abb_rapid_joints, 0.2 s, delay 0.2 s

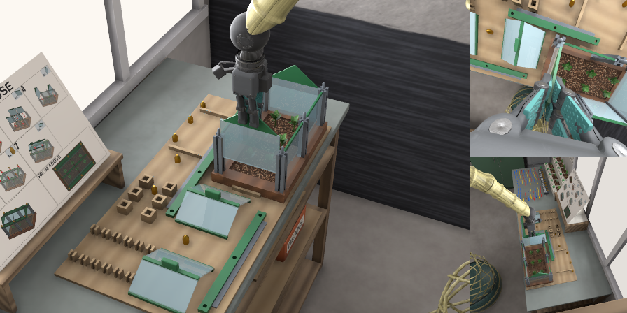R joints 150 4 -13 117 5 -33 9, 639 -356 239, -1 0 -100, -45 -89 1, 3. Torso joints 634. Camera 701 896 1188, -2 -76 -65, -100 3 -1
MoveAbsJ [149.9,4.1,-13.1,116.7,5.1,-33.4,9.1], vmax, fine, tool0;
g_MoveTo 3.4;
Set_torso [634.1];

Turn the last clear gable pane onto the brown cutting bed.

MoveAbsJ [145.4,5.2,-12.4,117.2,5.4,-28.2,9.0], vmax, fine, tool0;
g_MoveTo 0.0;
